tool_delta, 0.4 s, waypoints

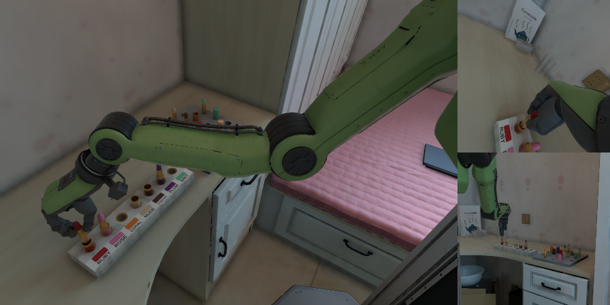R -256 495 316, 0 100 0, -97 0 -25, 7, tips 15 35 124, 23 59 126, 6 57 125, -10 43 56. Camera 601, 4 67 74, 100 -6 0

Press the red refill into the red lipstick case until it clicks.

R501499512500500500493t501507498i499496499m500496499r500500500
